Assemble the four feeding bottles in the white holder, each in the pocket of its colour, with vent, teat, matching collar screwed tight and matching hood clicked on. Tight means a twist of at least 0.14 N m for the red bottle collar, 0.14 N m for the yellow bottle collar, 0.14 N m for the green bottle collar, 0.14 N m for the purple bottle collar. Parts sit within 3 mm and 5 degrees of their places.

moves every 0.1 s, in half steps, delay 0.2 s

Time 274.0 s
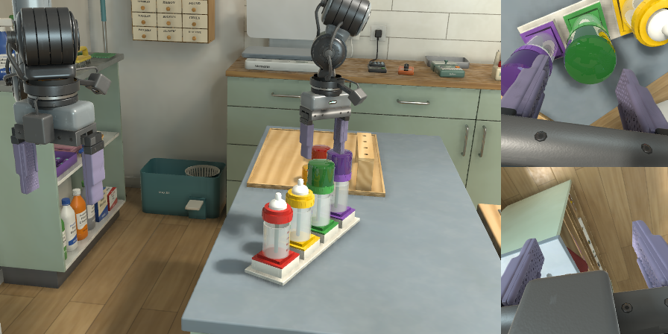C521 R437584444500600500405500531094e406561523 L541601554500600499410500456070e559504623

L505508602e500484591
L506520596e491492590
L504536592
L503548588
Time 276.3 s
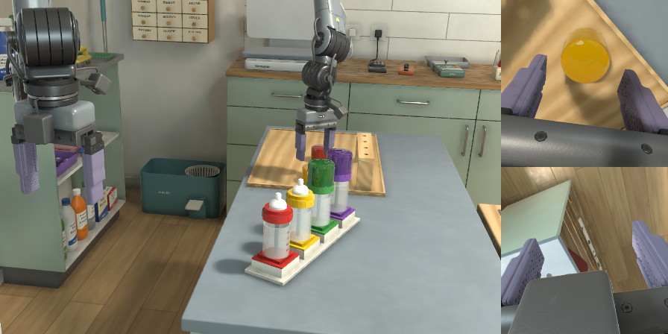C521 R437584444500600500405500531094e406561523 L545632627500600500410500456074e547502673

hold
L500518500
L500536500
L498548500e506528471
L500552500
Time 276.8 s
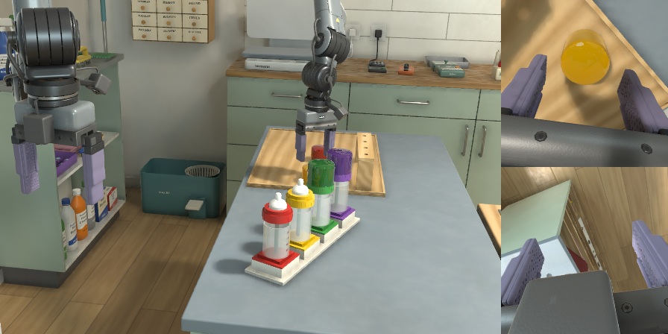C521 R437584444500600500405500531094e406561523 L545635627500600500410500456074e547505671

L500546500
L498534502
L500518500502500498500
hold
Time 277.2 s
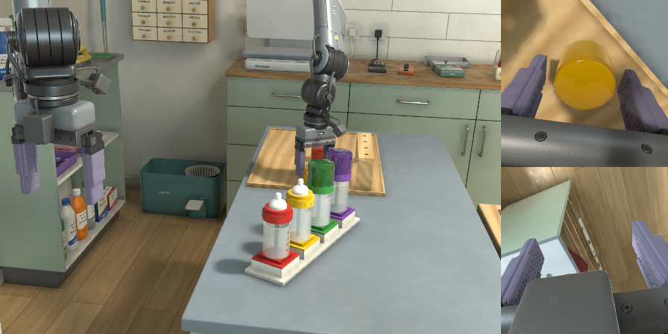C521 R437584444500600500405500531094e406561523 L545645627500600500410499456074e548511666

L500500500500500500500
L500498502500500500472
hold
hold
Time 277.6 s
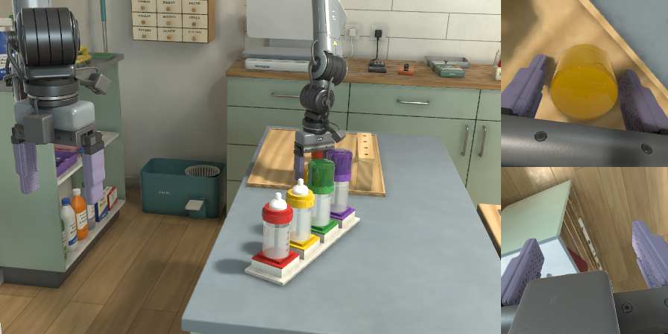C521 R437584444500600500405500531094e406561523 L545647627500600500410500456074e548511665

hold
hold
hold
hold
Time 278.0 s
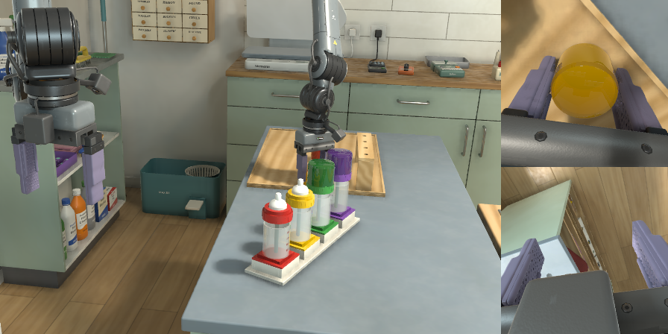C521 R437584444500600500405500531094e406561523 L545647627500600500410500456056e548511665

hold
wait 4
L499478494
L498454482
L495438460
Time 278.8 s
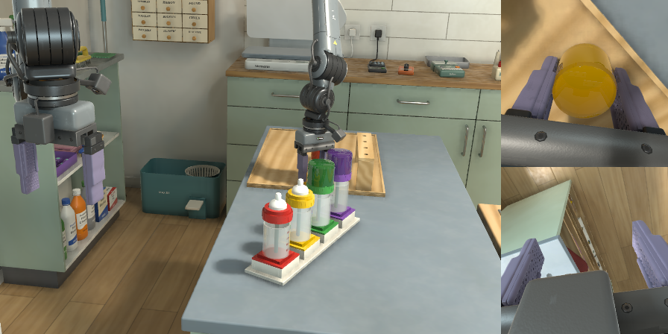C521 R437584444500600500405500531094e406561523 L545645627500600500410501456054e548510666

L490432437
L486432425
L486434421
L485436417
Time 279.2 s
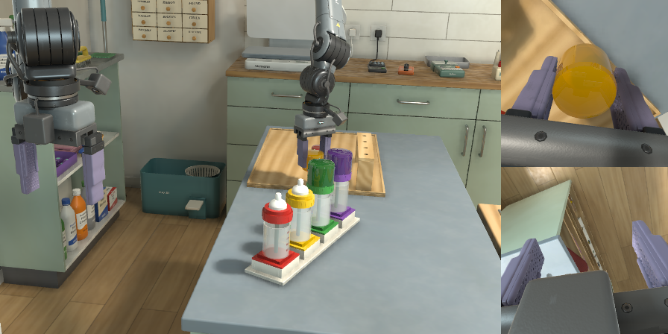C521 R437584444500600500405500531094e406561523 L543630614501600500410501456054e550505666

L485438417
L485438417
L486436419e524492438
L486436419
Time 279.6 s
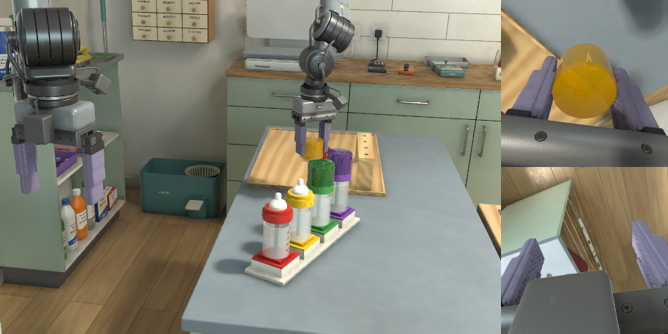C521 R437584444500600500405500531094e406561523 L540616596501600500410501456054e554505656

L487438417
L485448413
L484458409
L483476401e507500400
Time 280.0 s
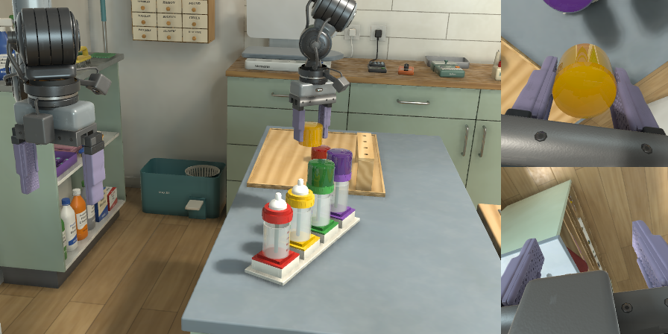C521 R437584444500600500405500531094e406561523 L536602577500600500410500456054e559503640

L481494398e504492389
L480502396e494494390
L483504397e483502399
L483510401
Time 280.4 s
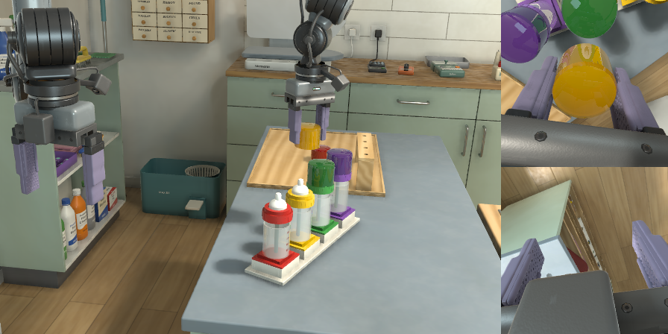C521 R437584444500600500405500531094e406561523 L532599555500600501410501456054e559503616

L484516407
L486518425
L489516447
L494510472
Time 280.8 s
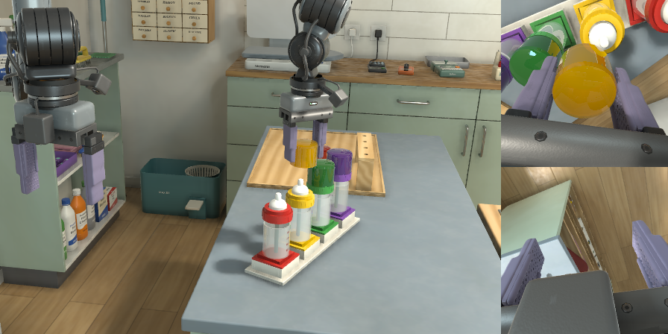C521 R437584444500600500405500531094e406561523 L529602535500600501410501456054e552505597

hold
hold
hold
L500518500
